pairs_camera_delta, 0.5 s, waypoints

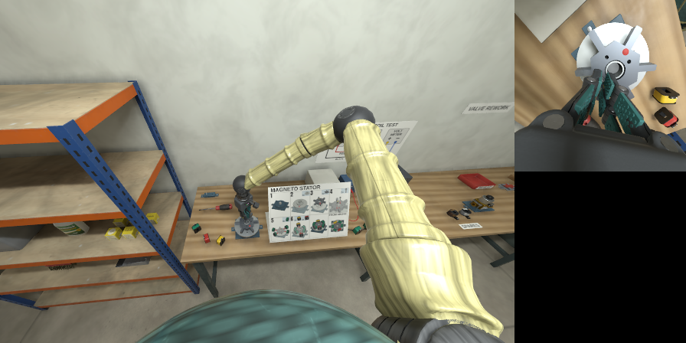R -66 233 927, 1 75 66, -72 46 -52, 7. Base. Camera 875, 0 -75 -66

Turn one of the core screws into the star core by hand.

position x=+11 y=-1 z=+3 rotation rx=+0.2 ry=+43.4 rz=+38.6 grip=-7 | base forward=+0 left=+0 turn_left=+0.0
